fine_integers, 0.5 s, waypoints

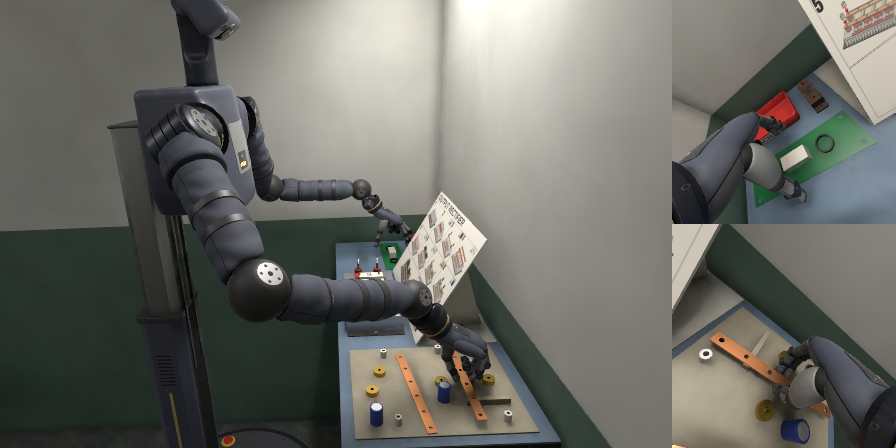R 594 -264 876, 4 1 -100, 100 7 4, 14, tips 15 32 124, 23 61 125, 6 60 125, -10 40 62, -21 39 56. L 516 433 898, 0 0 -100, -100 -3 0, 94, tips 15 8 124, 24 -101 125, 6 -101 125, -10 -40 66, -22 -39 60. Base. Camera 369 -1039 1475, -3 95 -32, 100 2 -4
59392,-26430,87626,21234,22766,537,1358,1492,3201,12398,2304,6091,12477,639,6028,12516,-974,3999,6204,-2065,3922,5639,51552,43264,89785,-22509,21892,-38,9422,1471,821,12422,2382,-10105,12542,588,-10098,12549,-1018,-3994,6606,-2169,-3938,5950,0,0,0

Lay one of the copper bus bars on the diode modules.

59406,-26379,88284,21234,22758,552,0,1573,4446,12031,2232,5570,12314,599,5452,12270,-966,4040,5773,-2059,3926,5321,51541,43273,89788,-22508,21892,-40,9416,1458,823,12427,2378,-10100,12544,583,-10173,12546,-1027,-4018,6550,-2121,-3945,5930,3,0,2
